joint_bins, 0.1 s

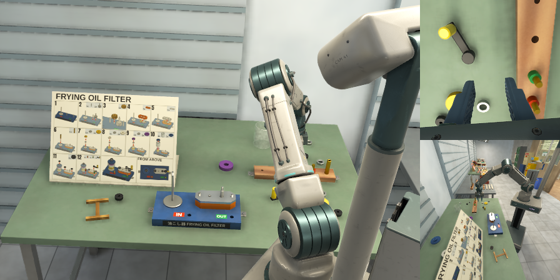R joints 37 51 -35 90 31 49 63, 328 -501 120, -7 -3 -100, 56 -83 -1, 36. Torso joints 599. Base. Camera -195 785 1060, 47 -70 -54, -81 -58 4

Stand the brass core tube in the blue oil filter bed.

141 135 130 113 129 135 123 83 128 128 128 128
